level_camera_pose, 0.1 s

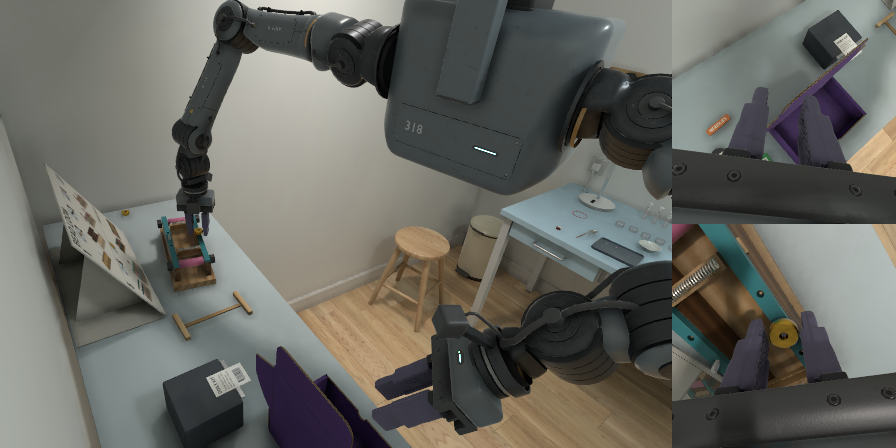R -329 676 1016, 0 100 0, 100 0 8, 32. L 105 416 302, -69 71 12, 17 0 99, 30. Base. Camera 765, 5 52 85, 99 -10 0
R418669504500600500600500508032 L526604325431571512517500599030 B500500500

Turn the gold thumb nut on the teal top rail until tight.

R418669504500600500585500553032
